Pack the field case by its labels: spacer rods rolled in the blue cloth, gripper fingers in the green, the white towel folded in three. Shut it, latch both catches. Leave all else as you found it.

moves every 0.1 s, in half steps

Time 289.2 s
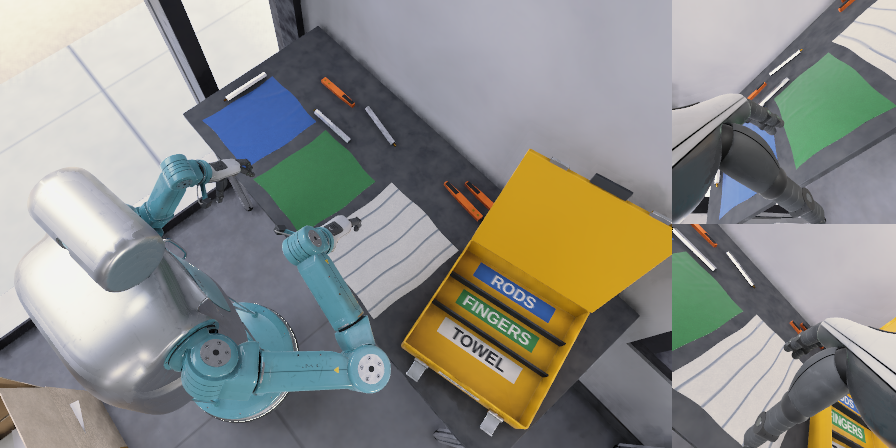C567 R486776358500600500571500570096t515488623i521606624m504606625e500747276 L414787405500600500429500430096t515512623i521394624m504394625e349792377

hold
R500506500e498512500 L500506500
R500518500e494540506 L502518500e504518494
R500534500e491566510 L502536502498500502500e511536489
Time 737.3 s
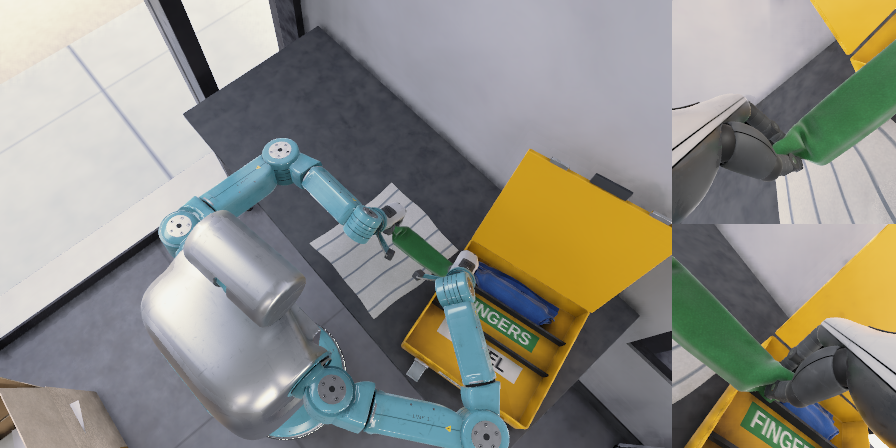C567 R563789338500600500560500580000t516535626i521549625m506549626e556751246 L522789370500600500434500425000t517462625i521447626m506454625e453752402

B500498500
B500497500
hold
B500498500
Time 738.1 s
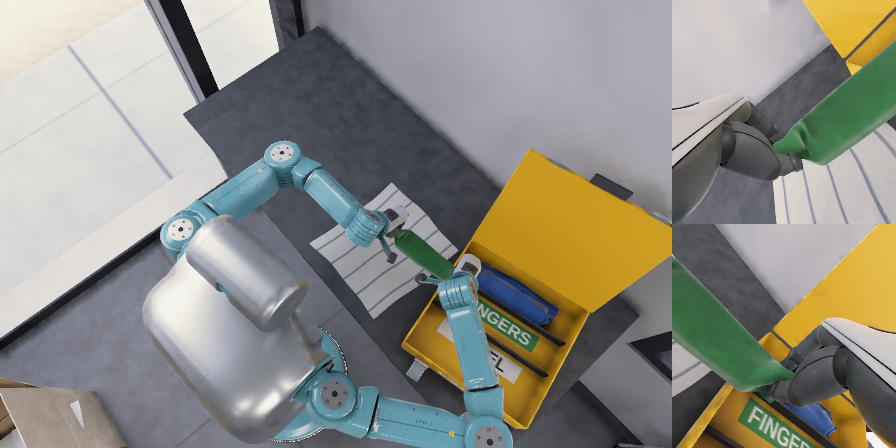C567 R564789336500600500560500580000t516535626i521549625m506549626e558751244 L524789368500600500434500425000t517462625i521447626m506454625e455752400

B499496501
B499496501
B499495500
B499495500
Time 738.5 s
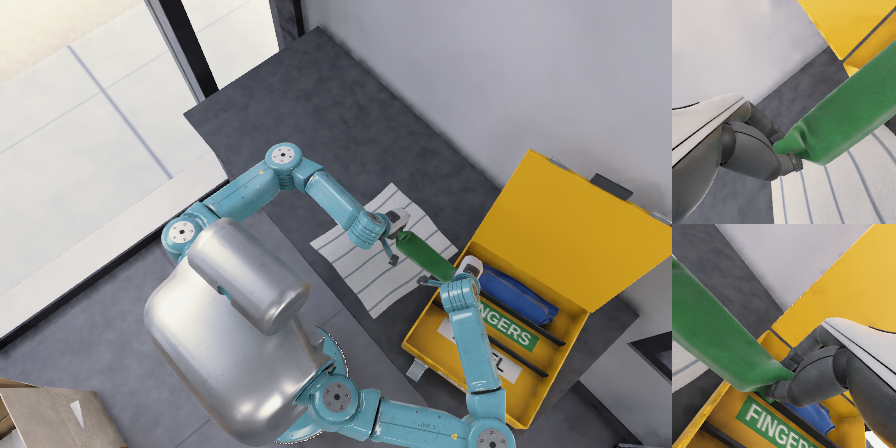C567 R565789334500600500560500580000t516535626i521549625m506549626e559751242 L525789367500600500434500425000t517462625i521447626m506454625e456752399

B500495501
B500495501
B499495500
B499495500
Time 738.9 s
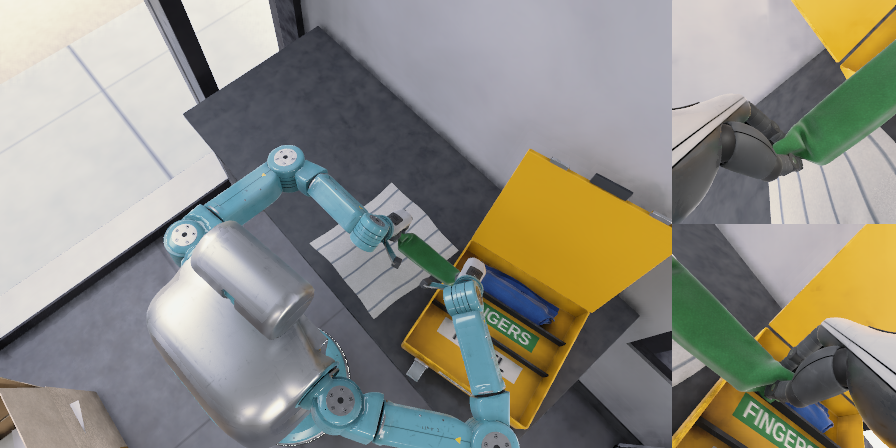C567 R566789333500600500560500580000t516535626i521549625m506549626e560751241 L526789365500600500434500425000t517462625i521447626m506454625e457752397

B499495500
B499495500
B499495501
B499495501
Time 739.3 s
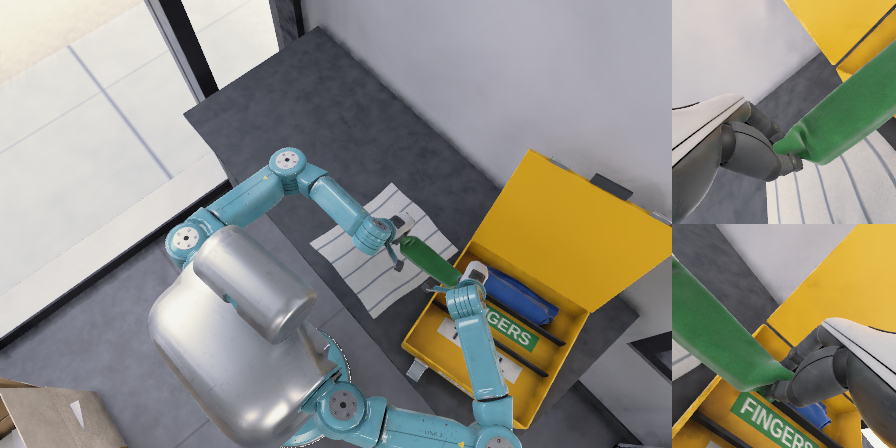C567 R568789331500600500560500580000t516535626i521549625m506549626e562751239 L527789363500600500434500425000t517462625i521447626m506454625e458752395

B500495500
B500495500
B499495501
B499495501
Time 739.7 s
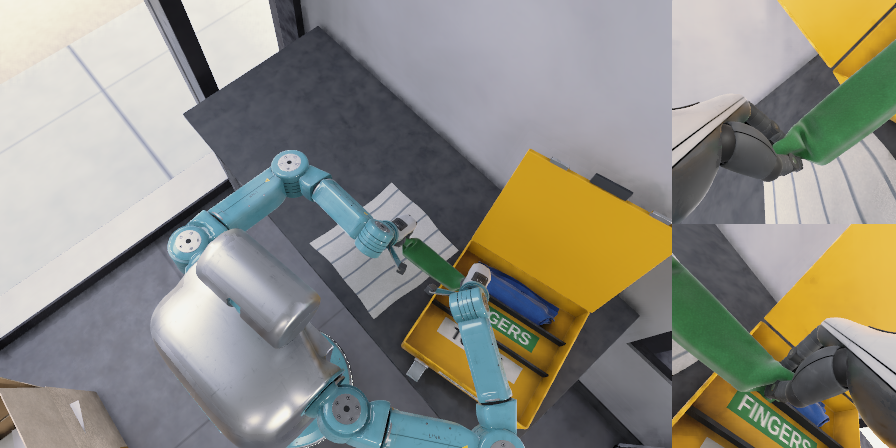C567 R569789330500600500560500580000t516535626i521549625m506549626e563751237 L528789362500600500434500425000t517462625i521447626m506454625e459752393

B499495500
B499496500
B500496500
B500496500
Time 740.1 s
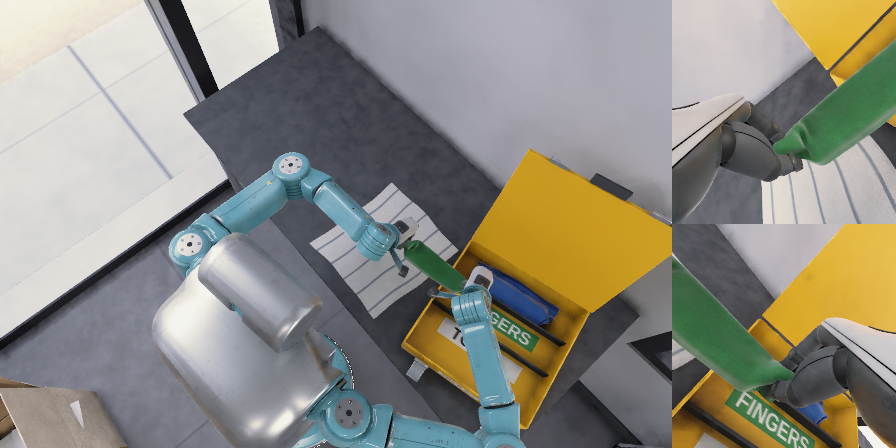C567 R570789328500600500560500580000t516535626i521549625m506549626e564751236 L529789360500600500434500425000t517462625i521447626m506454625e460752392

B499496500
B499497501
B500497501
B500497500
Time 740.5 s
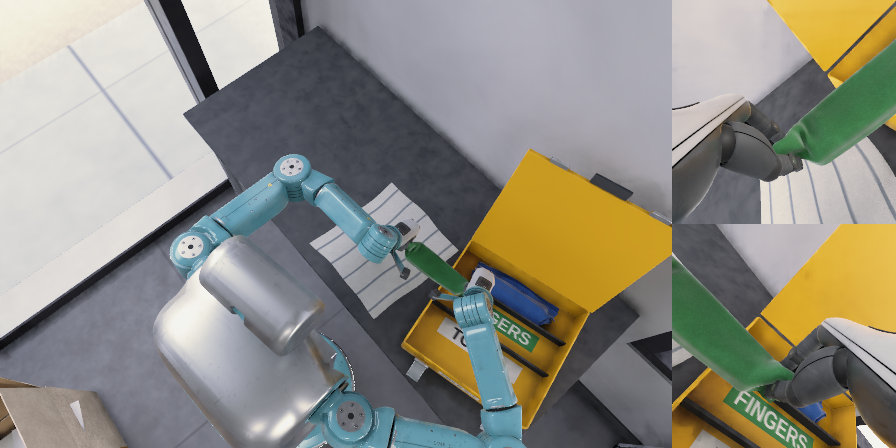C567 R571789327500600500560500580000t516535626i521549625m506549626e565751235 L530789359500600500435500424000t517462625i521447626m506454625e461752391

hold
B500498500
hold
B499499500
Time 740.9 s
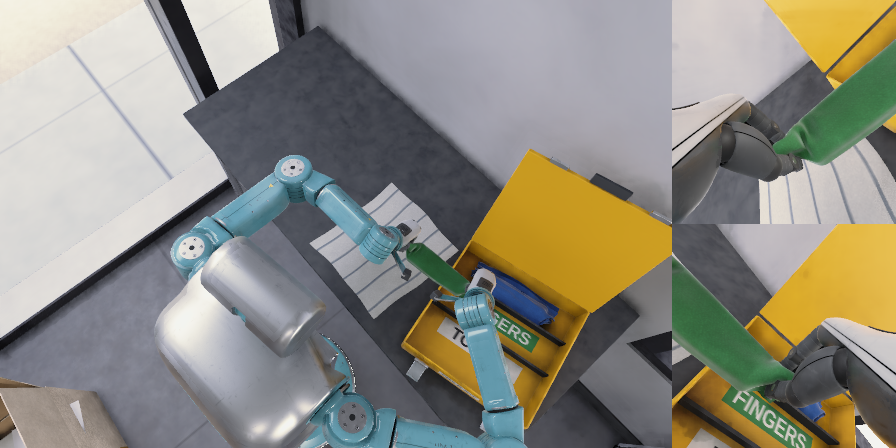C567 R571789326500600500560500580000t516535626i521549625m506549626e566751234 L531789358500600500435500424000t517462625i521447626m506454625e462752390

hold
hold
B500499500
hold
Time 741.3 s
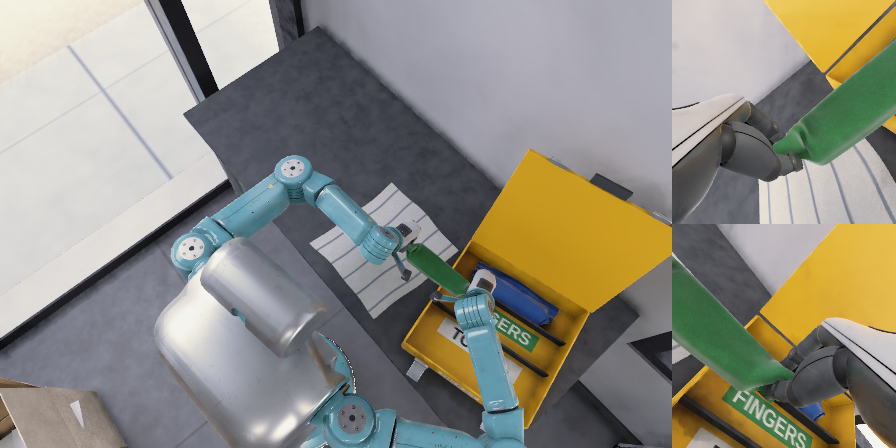C567 R571789326500600500560500580000t516535626i521549625m506549626e566751234 L531789358500600500434500424000t517462625i521447626m506454625e462752390

hold
B500499500
hold
B500498501
